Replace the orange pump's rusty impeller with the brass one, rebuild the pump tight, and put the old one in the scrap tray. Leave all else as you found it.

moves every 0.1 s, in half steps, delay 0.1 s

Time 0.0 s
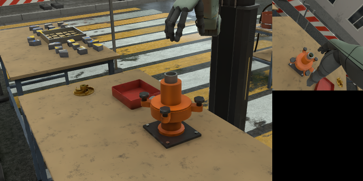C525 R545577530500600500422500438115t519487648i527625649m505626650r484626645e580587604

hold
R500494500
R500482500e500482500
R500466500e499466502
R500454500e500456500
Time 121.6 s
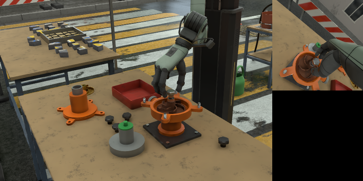C525 R527626513500600500409501458050t520521649i531591650m508590649r487548580e567595609

R501498503500578500500
R500498500502574501500
R501500498502564501500
R500500500502542501500
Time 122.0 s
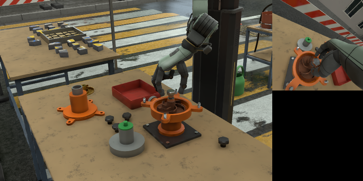C525 R527626514500600500401500511050t520521649i531591650m508590649r487548580e568588596

R499498502500518500500
R499498502500504500500
hold
Rt500501500i500499500
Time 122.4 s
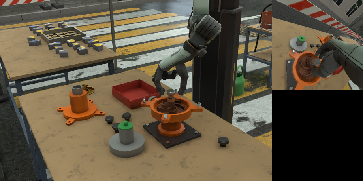C525 R527626514500600500403500525050t520521649i531591650m508590649r487548580e568586594

Rt500504500i500496500m500496500
Rt500508500i500492500m500493500
Rt500510500i500490500m500490500
Rt500511500i500489500m500489500
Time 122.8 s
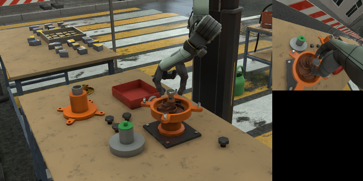C525 R527626514500600500403500525043t520525649i531587650m508587649r487548580e568586594

Rt500510500i500495500m500490500
Rt500498500i500498500m500496500
Rt500504498i499497499m500499499
Rt501512496i499493498m500496497r500500497
Rt501515496i499493498r500500496
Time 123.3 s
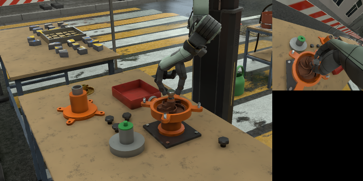C525 R527626514500600500403500525028t520531649i531579650m508578650r487548580e568586594

Ri499493498m500495498
R500500500500482500500r500500496
R500500500500456500500i499492498m500494498
R500500500500436500500t501514497r500500497
